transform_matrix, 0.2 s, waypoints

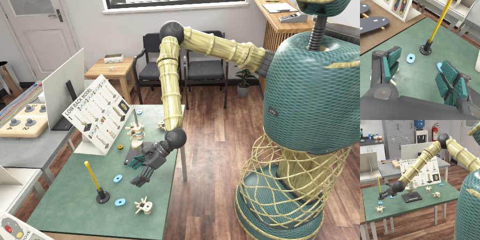R 870 -5 123, 81 -6 -58, -7 -100 0, 85. Base. Camera 885 669 860, -26 -76 -60, -92 38 -8
matrix: 0.576 -0.073 0.814 0.870 -0.040 -0.997 -0.062 -0.005 0.816 0.003 -0.577 0.123; gripper: 0.085
base: 0.000 0.000 0.000

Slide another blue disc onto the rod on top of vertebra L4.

matrix: 0.556 -0.169 0.814 0.913 -0.094 -0.986 -0.140 0.016 0.826 0.001 -0.563 0.105
